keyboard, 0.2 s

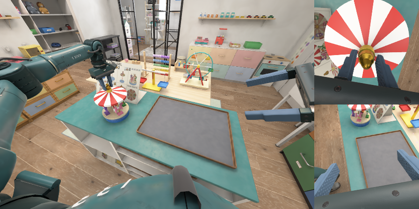R 239 158 211, -65 58 48, 46 -20 86, 110. L -290 326 534, 0 100 1, -53 1 -85, 35. Base. Camera 556, 0 66 75, 100 0 0

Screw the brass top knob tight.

L> q24 l1
